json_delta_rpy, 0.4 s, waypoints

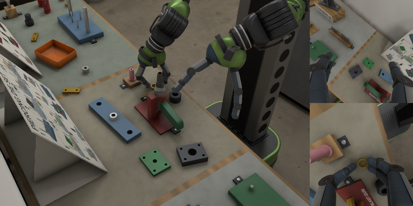R 519 48 22, -4 1 -100, -92 38 4, 25, tips 0 -20 144, 12 22 146, -12 22 146. L 612 391 252, 61 20 -77, 51 -84 19, 126, tips 0 75 145, 12 -74 147, -12 -74 147. Base. Camera 1070 819 823, -43 -59 -69, -81 59 0

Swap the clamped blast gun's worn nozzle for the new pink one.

{"right": {"position": {"x": 6.5, "y": 13.4, "z": 83.0}, "rotation": {"roll": 8.3, "pitch": -4.6, "yaw": -24.7}, "grip": 0.25, "thumb": {"thumb_x": 0.0, "thumb_y": -3.7, "thumb_z": 0.0}, "index": {"index_x": 0.0, "index_y": 2.2, "index_z": 0.0}, "middle": {"middle_x": 0.0, "middle_y": 2.5, "middle_z": 0.1}}, "left": {"position": {"x": -0.6, "y": -0.2, "z": 0.3}}, "base": {"forward": 0.0, "left": 0.1, "turn_left": 0.0}}
